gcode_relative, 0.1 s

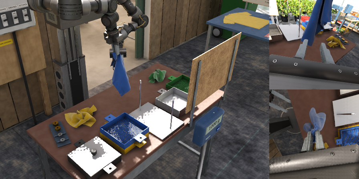R 428 -22 342, 0 17 -99, 100 0 0, 10. L 315 98 192, 75 -63 -18, -64 -76 0, 36. Base. Camera 1512 -998 1049, -58 60 -55, 72 70 1

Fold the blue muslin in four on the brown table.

T1 G91 G1 X0.0 Y0.0 Z0.0 A0.0 B0.0 C0.0 S5.5
